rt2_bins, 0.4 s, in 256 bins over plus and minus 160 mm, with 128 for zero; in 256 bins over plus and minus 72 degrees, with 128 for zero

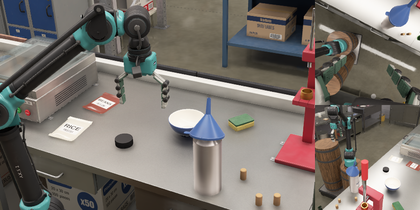R 329 -382 454, 0 0 -100, 0 -100 0, 116. Camera -926 -851 1204, 82 28 -49, 29 -95 -6

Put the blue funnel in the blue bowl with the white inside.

0 140 121 125 128 128 128 88
